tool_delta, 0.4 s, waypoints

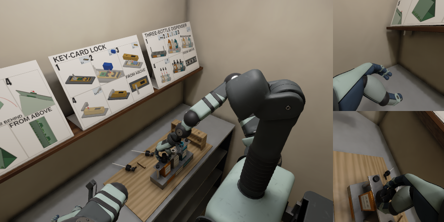R -19 714 645, 6 100 -1, -97 6 22, 31, tips 9 16 104, 21 59 106, 6 59 106, -8 36 47. L -336 640 340, -46 64 61, 79 -1 61, 47, tips 12 -9 104, 20 -69 105, 6 -69 105, -8 -34 55. Base. Camera 866, -1 56 83, 100 1 0

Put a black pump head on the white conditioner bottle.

R500503453498495486516t503492500i499511500m500510500r500498506 L500500500500500500501t500500500i500500500r500500499 B500500500
